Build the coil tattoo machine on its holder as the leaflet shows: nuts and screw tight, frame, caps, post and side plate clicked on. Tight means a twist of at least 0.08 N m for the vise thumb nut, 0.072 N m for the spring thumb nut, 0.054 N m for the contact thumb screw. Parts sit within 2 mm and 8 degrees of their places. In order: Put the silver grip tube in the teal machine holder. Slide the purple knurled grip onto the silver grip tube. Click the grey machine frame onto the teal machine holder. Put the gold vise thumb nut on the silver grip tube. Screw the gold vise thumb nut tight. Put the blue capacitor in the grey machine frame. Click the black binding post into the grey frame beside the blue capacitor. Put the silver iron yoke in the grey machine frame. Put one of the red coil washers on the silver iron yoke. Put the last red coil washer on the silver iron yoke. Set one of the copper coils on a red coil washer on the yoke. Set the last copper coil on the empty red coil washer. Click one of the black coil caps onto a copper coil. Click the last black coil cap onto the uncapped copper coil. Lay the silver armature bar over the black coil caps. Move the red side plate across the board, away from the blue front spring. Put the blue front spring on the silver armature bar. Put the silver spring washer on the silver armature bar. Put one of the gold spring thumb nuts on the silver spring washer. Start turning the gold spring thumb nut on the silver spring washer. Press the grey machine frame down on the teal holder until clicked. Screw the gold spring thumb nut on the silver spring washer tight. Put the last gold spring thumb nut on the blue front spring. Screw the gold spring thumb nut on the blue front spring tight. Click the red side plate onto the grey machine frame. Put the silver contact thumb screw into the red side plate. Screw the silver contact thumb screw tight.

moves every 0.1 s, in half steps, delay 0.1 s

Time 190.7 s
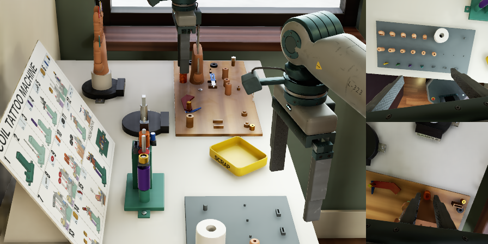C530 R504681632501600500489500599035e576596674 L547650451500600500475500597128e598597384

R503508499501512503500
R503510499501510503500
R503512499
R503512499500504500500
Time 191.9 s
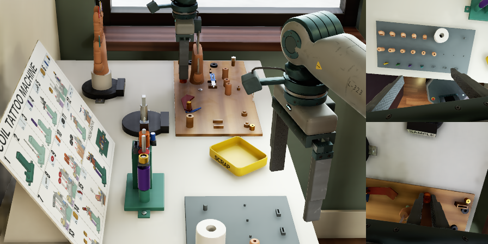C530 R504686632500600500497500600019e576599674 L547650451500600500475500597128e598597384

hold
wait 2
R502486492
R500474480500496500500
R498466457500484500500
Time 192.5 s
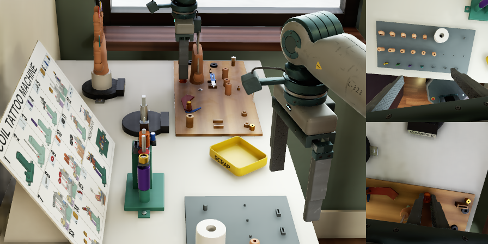C530 R504685631500600500497500600019e576599673 L547650451500600500475500597128e598597384

R495466431500472500500
R492464404500462500500
R491462387500458500500
R489460378500456500500e437518446
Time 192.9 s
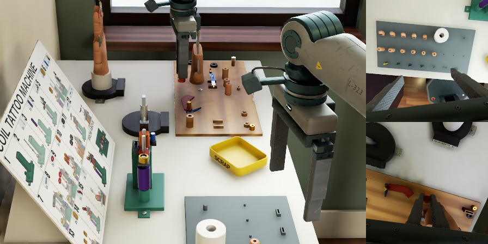C530 R503679618500600500480500598019e572600670 L547650451500600500475500597128e598597384

R490460376500454500500
R491460374500454500500
R491460374500454500500
R490460376500454500500
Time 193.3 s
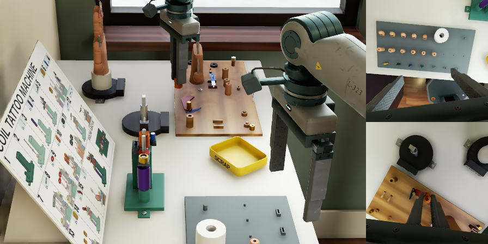C530 R501673597500600500453500588019e560603660 L547651451500600500475500597128e598597385

R490458376500454500500
R490458376500454500500
R491460374500454500500
R490460376499454502500e437494404
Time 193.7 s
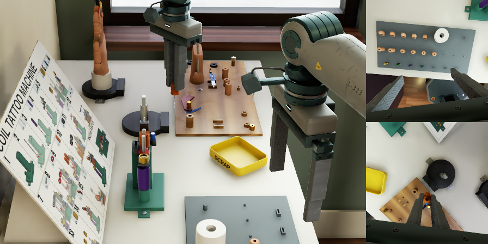C530 R499666574500600501430500572019e548605646 L547651451500600500475500597128e598597384

R490460376497454501500e438486400
R490458376499454502500
R490458376499454502500
R490460376499454502500
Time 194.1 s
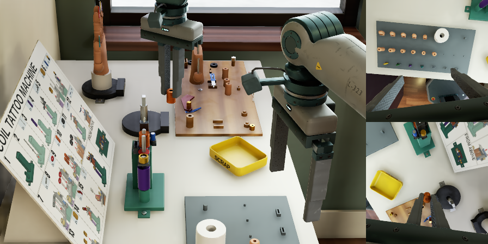C530 R496659552500600500413500549019e538603629 L547651451500600500475500597128e598597384

R489460378500454500500
R490460376500454500500
R491460379499454502500
R492466395499454502500
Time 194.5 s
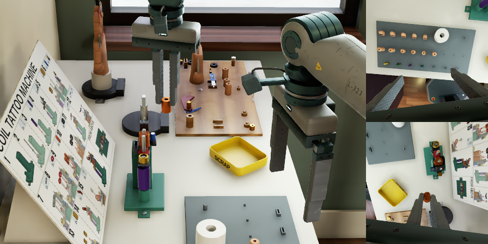C530 R494652530500600500402500522019e530600609 L547651451500600500475500597128e598597384

R489472411499458502500
R474484415499472502500
R458492412
R454502423499496502500
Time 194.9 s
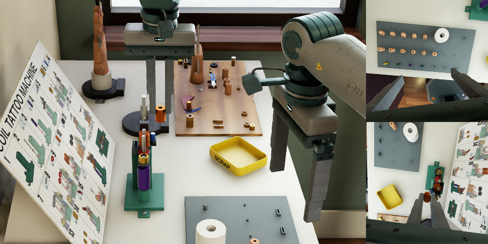C530 R491648513500600500400500499019e526596591 L547650451500600500475500597128e598597384

R460504444
R476504471
R489500490
hold
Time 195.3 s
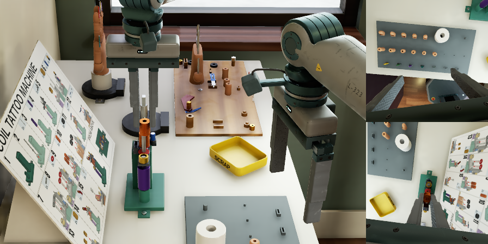C530 R484649503500600500400500498019e526593577 L547651451500600500475500597128e598597384

hold
hold
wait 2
R501498503
R500498504
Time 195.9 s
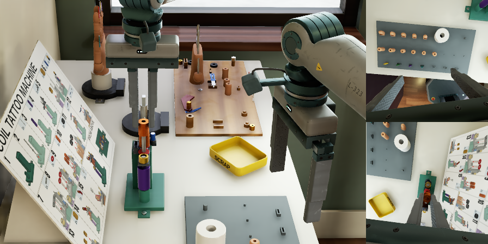C530 R484649503499600500400499499019e526593577 L547651451500600500475500597128e598597384

hold
hold
R503498504
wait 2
R502500501
R502506501
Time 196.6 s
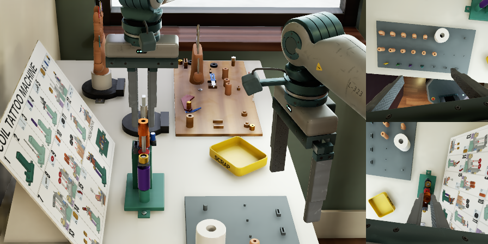C530 R484649503499600500400499499019e526594577 L547651451500600500475500597128e598597384

R502510501
R504510502
R504508502
R504508502
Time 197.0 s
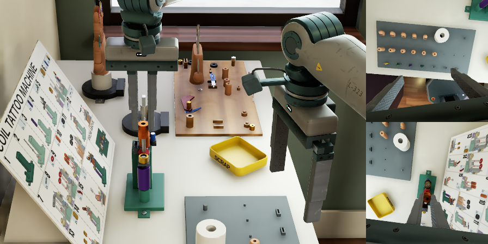C530 R483651503499600500400499499019e526594577 L547651451500600500475500597128e598597384

R502508501
R502508501
R502508501
R504510502
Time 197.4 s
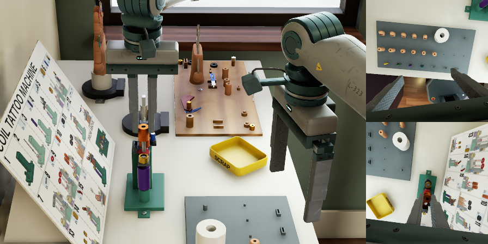C530 R484653503499600500400499499019e526595577 L547651451500600500475500597128e598597384

R502510501
R502510501
R502510501
R504512502
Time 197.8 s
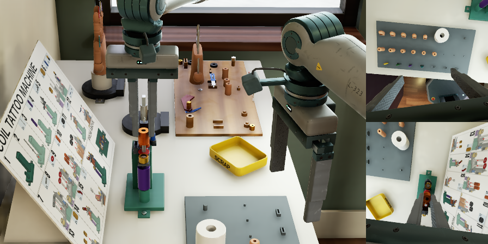C530 R484655503499600500400499499019e526597577 L547651451500600500475500597128e598597384

R504512502
R502512501
R502512501
R502512501
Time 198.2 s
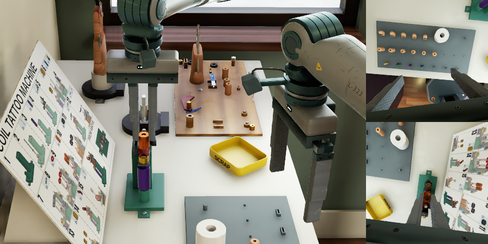C530 R484657503499600500400499499019e527598577 L547651451500600500475500597128e598597384

R502512501
R502510501
R502508501
R502506501
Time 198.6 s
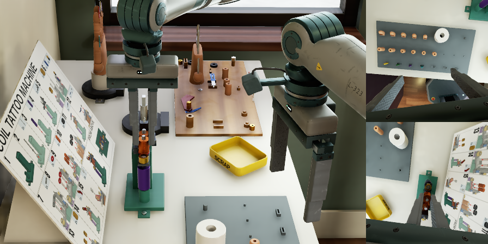C530 R484660503499600500400499499019e527599577 L547651451500600500475500597128e598597384

R502498501
hold
hold
hold
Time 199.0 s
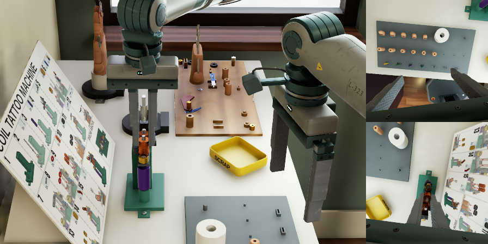C530 R484660503499600500400499499019e527599577 L547651451500600500475500597128e598597384

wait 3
R502500501
R504502502
R504504502
R504506502
hold
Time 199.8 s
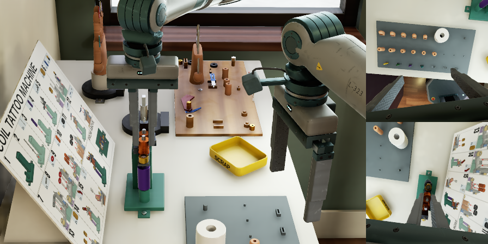C530 R484660503499600500400499499019e527599577 L547650451500600500475500597128e598597384

hold
R502498501
hold
hold
hold
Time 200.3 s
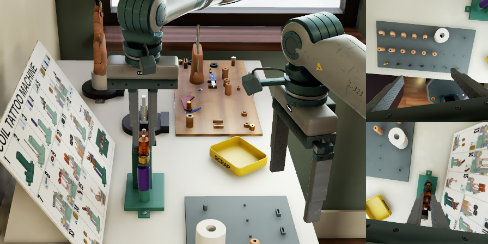C530 R484660503499600500400499499019e527599577 L547651451500600500475500597128e598597384

hold
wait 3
R504498502500500500510
hold
hold
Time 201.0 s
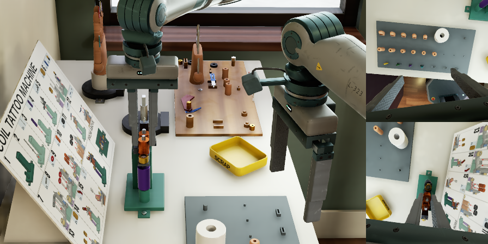C530 R484660503499600500400499499029e527599577 L547651451500600500475500597128e598597384

R501498503
R501494503
R501480503
R503462504
R504446511
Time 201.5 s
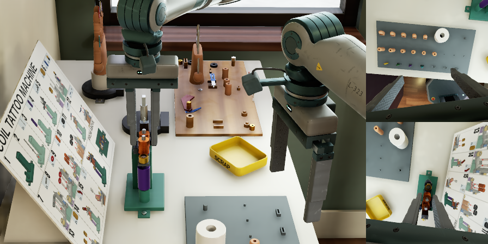C530 R484659503500600500400500499029e527599577 L547651451500600500475500597128e598597384

R509440519
R515448538
R521464554
R528488577
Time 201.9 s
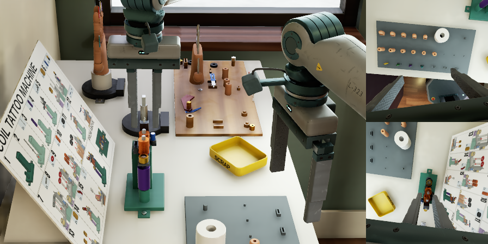C530 R485649506499600500400499498029e526595580 L547651451500600500475500597128e598597384

R534504593
R540514607
R543518615
R546520619e528520619
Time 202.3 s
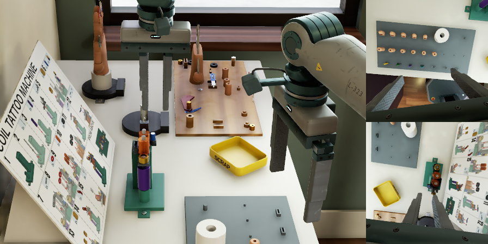C530 R490649521499600500400499499029e527598597 L547651451500600500475500597128e598597384

R545520621e532512616
R545520621
R545520621
R546520619
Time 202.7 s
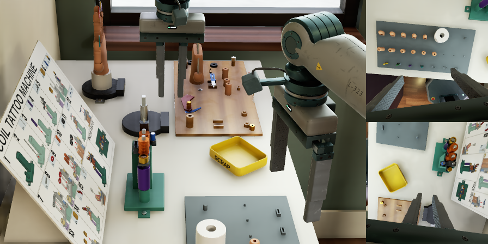C530 R497653542499600500400499499029e533600619 L547651451500600500475500597128e598597384

R546520619
R546520619
R545520621
R546518619
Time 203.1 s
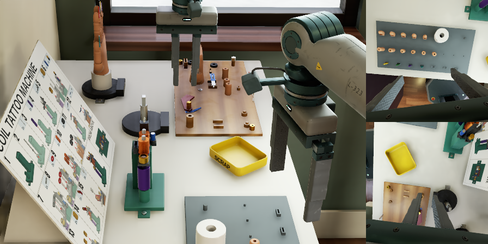C530 R505657563499600500400499499029e543601639 L547650451500600500475500597128e598597384

R546518619
R546520619
R544520618501500498500
R544520618
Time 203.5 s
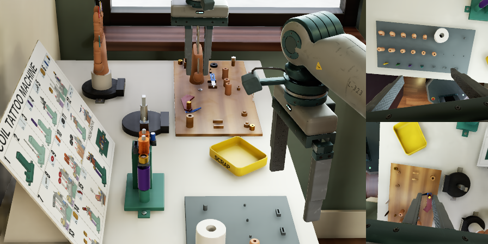C530 R513660585499600500400499499029e557599658 L547650451500600500475500597128e598597384

R545518616
R546518619
R546518619
R544518618
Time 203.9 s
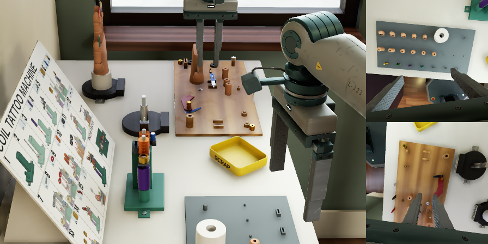C530 R520664606500600500400500498029e573593673 L547650451500600500475500597128e598597384

R545518616500500500507
R540522618
R532528619
R518536617
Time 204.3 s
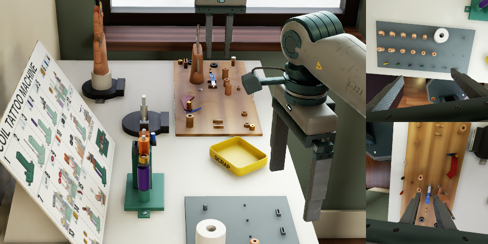C530 R528668627500600500400500498036e590583683 L547650451500600500475500597128e598597384

R505544613
R492552607
R485556597
R487552571
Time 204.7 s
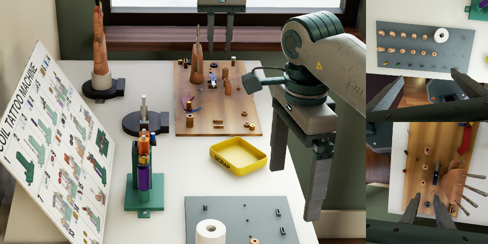C530 R529676648500600499400500498036e598577687 L547650451500600500475500597128e598597384

R494544541
R499528517
R502512505
hold
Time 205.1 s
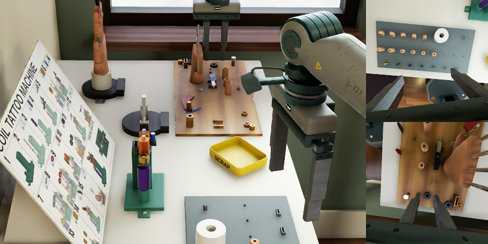C530 R527685658500600499400500499036e598578687 L547650451500600500475500597128e598597384

hold
hold
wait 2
R503496495
hold
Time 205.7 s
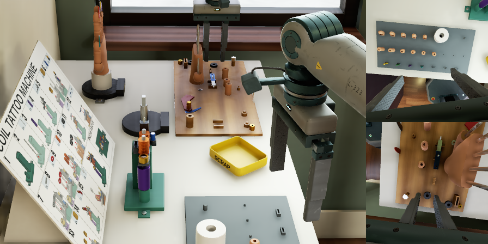C530 R527685658500600500400500498036e598579687 L547650451500600500475500597128e598597384

hold
hold
hold
R501504498
R501510498
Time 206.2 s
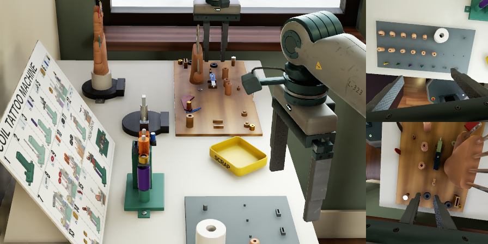C530 R527685657500600500400500498036e598579687 L547650451500600500475500597128e598597384

R503516499
R503516499
R503514499
R503510499
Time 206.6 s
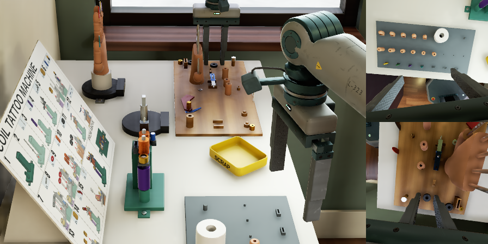C530 R527688657500600500400500498036e597580686 L547650451500600500475500597128e598597384

hold
hold
hold
R503498499500500500464
hold
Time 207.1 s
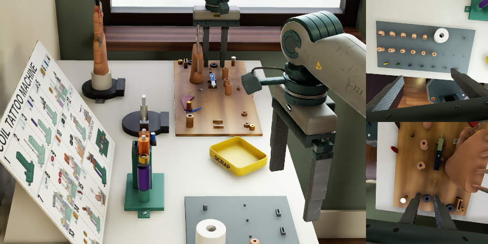C530 R527690657500600500400500499036e596580686 L547650451500600500475500597128e598597384

hold
hold
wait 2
R503480495
R505464489
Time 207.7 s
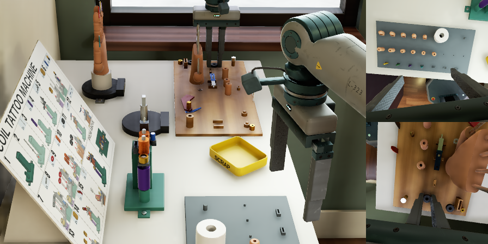C530 R527690657500600500400500499020e596581686 L547650451500600500475500597128e598597384

R510450478
R516448461
R517442435
R515440412
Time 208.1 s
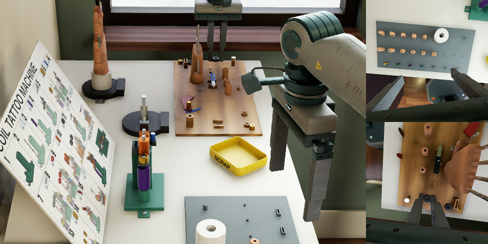C530 R528683654500600500400500499020e598578687 L547650451500600500475500597128e598597384

R504446393
R492460381
R478470377e427552468
R472474376
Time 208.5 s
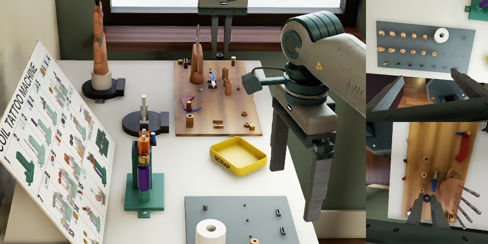C530 R529674637500600500400500499020e594580685 L547650451500600500475500597128e598597384

R468474375
R471476374
R471476374
R470476375
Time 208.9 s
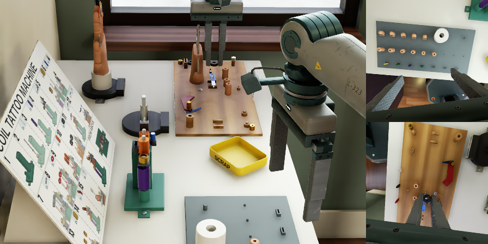C530 R524669614500600500400500499020e580590678 L547651451500600500475500597128e598597385

R468476375
R470476375
R470476375
R470476375e411524403
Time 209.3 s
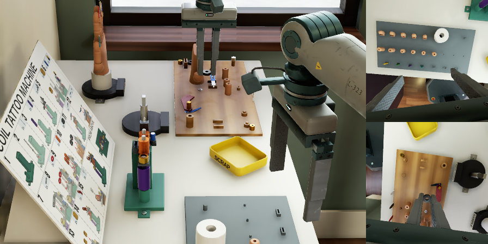C530 R518666592500600500400500499020e563599664 L547650451500600500475500597128e598597385

R470478375
R470476375
R470476375
R470476375
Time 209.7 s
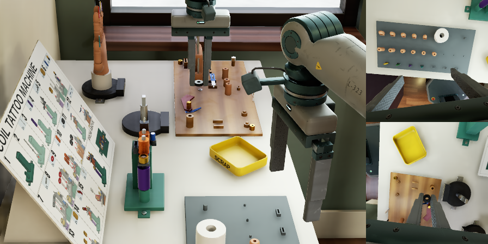C530 R512662570500600500400500498020e548603647 L547650451500600500475500597128e598597384

R470476375
R470476375
R469476377
R469476377e453486379
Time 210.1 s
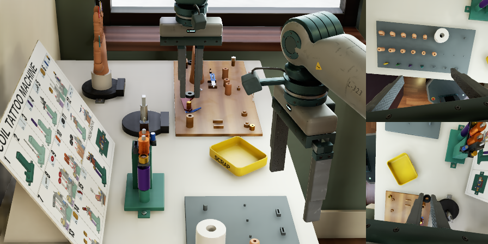C530 R506658548501600500400501499020e537604626 L547651451500600500475500597128e598597384

R469476377e456464382
R470476375e461458380
R469476377e471466378
R467478383e479474375
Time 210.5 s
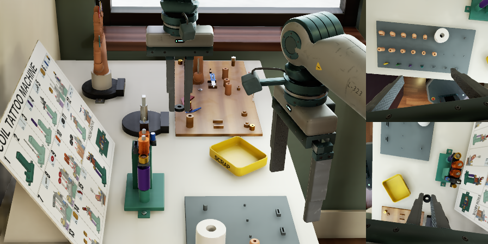C530 R500654526501600501400501498020e529599605 L547651451500600500475500597128e598597384

R448484409
R430494443
R427504481
R439508507
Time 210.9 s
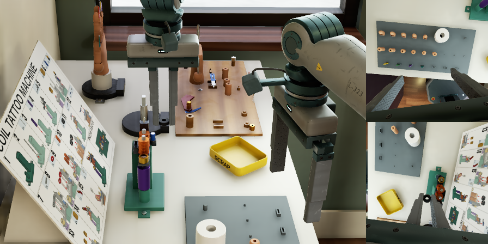C530 R492651508501600501400501498020e526595585 L547651451500600500475500597128e598597384

R465506514
hold
hold
hold
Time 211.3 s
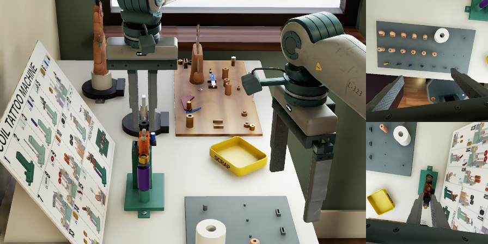C530 R483653509500600500400500498020e526594583 L547651451500600500475500597128e598597384

hold
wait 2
R502498505
R502500505
R502500505
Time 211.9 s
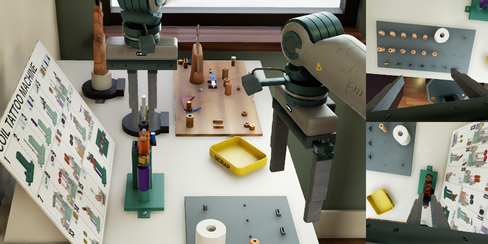C530 R483653509500600500400500498020e525594583 L547651451500600500475500597128e598597384

hold
hold
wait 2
R502504501
R502508501
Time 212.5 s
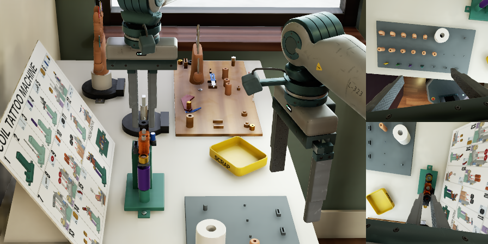C530 R483653509500600500400500498020e526594583 L547651451500600500475500597128e598597384

R502512501
R504510502
R503508504
R503506504
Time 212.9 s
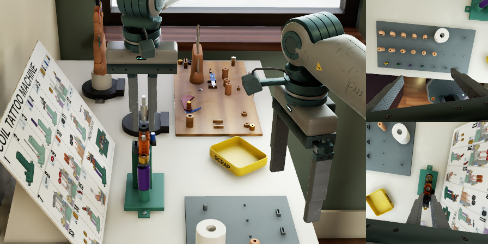C530 R483655509500600500400500498020e526595583 L547651451500600500475500597128e598597384

R501506503
R502508501
R502508501
hold
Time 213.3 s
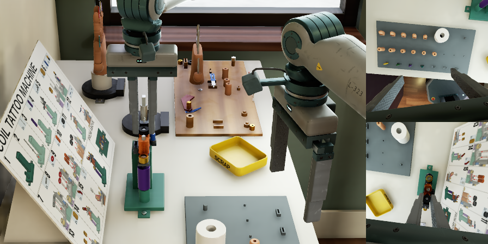C530 R483657509500600500400500498020e526596583 L547651451500600500475500597128e598597384

R501498503
hold
hold
hold
hold
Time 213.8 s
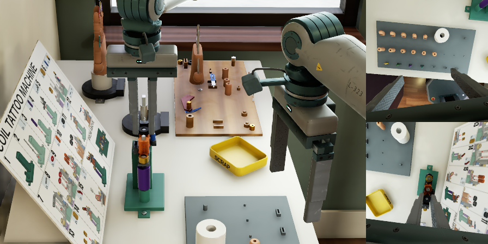C530 R483657509500600500400500498020e526596583 L547651451500600500475500597128e598597384

hold
R504504502
R501508503
R501514503
R501518503
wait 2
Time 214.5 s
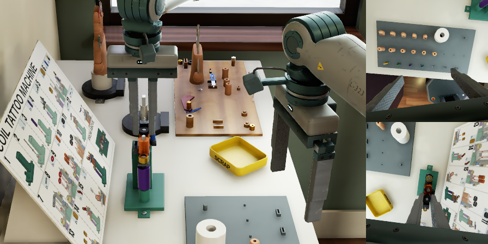C530 R483657509500600500400500498020e526597583 L547650451500600500475500597128e598597384

R501512503
R501506503
R501502503
R501498503
R501496503
